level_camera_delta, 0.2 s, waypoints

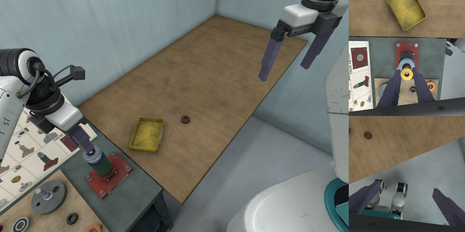R 290 342 428, 0 100 0, 95 0 31, 128. L -276 440 263, 0 100 0, 85 0 -52, 29. Base. Camera 658, -4 78 63, 100 6 0

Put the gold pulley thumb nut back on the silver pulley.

R500500500 L500504501500500500471 B500500500
